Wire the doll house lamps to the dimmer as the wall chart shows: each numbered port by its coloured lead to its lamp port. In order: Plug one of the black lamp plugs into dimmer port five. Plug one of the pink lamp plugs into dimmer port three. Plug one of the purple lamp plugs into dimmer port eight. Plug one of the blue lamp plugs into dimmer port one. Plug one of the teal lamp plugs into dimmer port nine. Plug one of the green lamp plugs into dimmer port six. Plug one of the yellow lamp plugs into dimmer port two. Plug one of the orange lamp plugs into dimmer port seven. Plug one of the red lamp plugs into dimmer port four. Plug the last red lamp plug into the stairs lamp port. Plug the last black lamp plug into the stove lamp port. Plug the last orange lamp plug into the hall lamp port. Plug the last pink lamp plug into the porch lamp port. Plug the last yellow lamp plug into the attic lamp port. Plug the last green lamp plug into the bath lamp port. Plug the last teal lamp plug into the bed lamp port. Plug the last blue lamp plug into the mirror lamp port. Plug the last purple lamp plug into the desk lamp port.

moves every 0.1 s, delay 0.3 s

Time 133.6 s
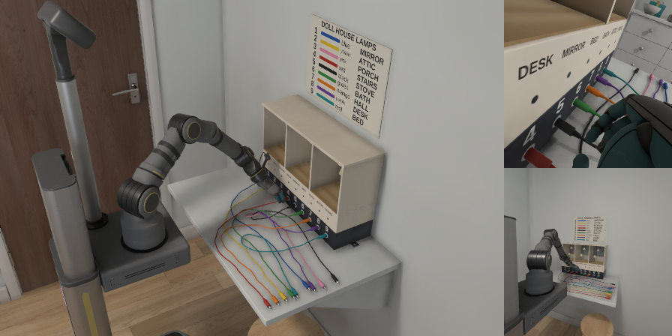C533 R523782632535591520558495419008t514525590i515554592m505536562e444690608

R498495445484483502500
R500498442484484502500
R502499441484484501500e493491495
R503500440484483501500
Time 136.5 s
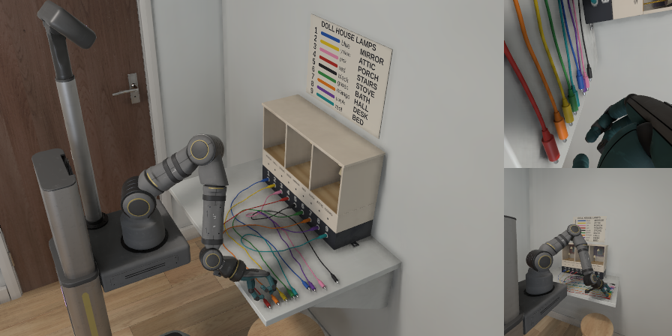C533 R510789520542579456587481546008t514525590i515554592m505536562e465688567

R495512498497500506500
R494508497494500510500
R495505497493500512500
R496505498494500512500
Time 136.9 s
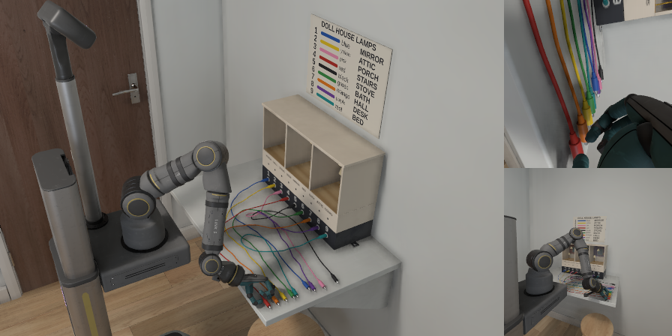C533 R508796520539580455587484547008t514525590i515554592m505536562e469693567

R498504499496500508500
hold
Rt500499501
hold
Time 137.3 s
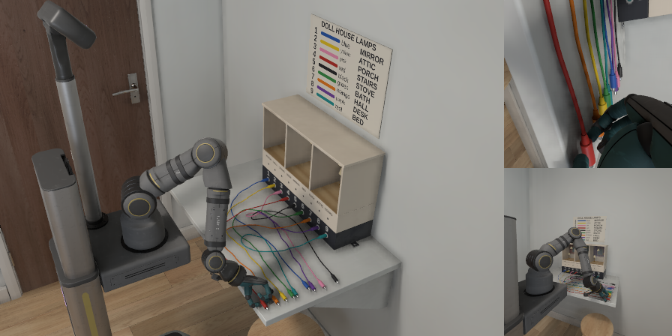C533 R506797519529581449588499548008t514525590i515555591m505536562e467691570

hold
Rt501504500i501495500
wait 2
Ri500495500
hold
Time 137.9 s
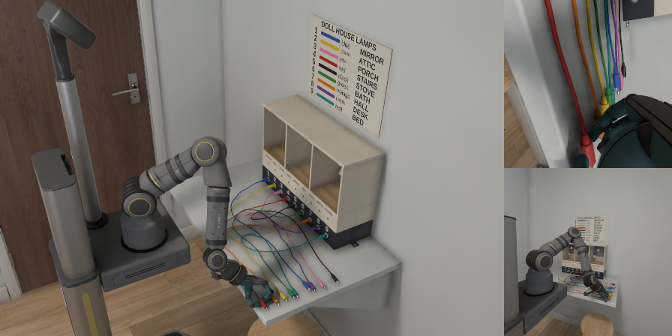C533 R506797519528581449588500548006t514526590i515553591m505536562e467691570

Rt500499500i500500501
Rt500503498i501495498m500500499
Rt501510495i502489494m500500498
Rt502515491i503485490m500500497
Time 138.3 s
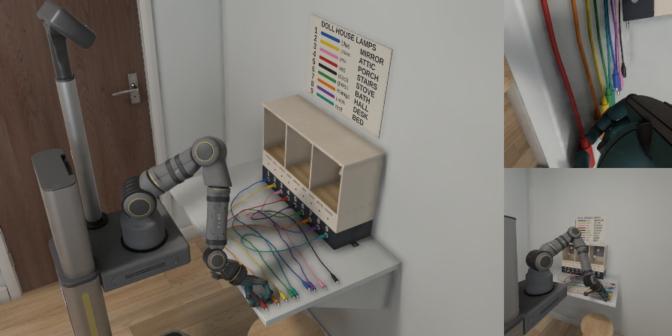C533 R506797519528581449588500548003t515528590i515550592m505536562e467691570

Rt502514492i503486491m500500497
R501495501500499501500t502516492i503484491m500500497
R503483503500498501500m500500497
R510469509499493502500t502514493i503486492
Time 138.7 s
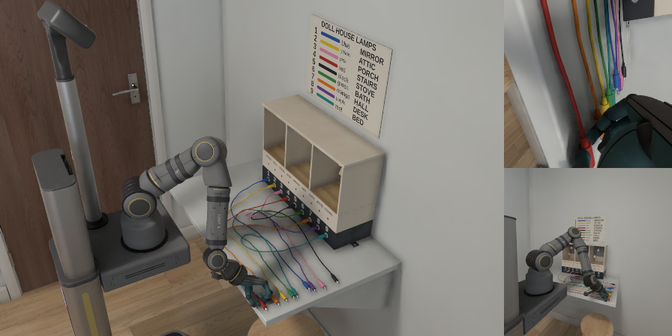C533 R506797519528581449588500548001t515529589i515549591m505536560e467691570

R518460516499487504500t501510495i501490494m500500497
R523459523498482505500t501506497i501493496
R524463526498480506500m500500498
R521470527497479506500m500501498e478482502
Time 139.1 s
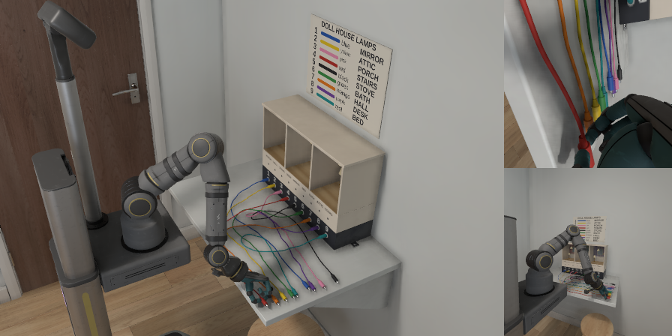C533 R508791521529581450585502552001t515529590i515549592m505536556e461683571

R519476527496479506500
R517482528495479505500
R515485529495479505500m500501499
R514488529495479505500
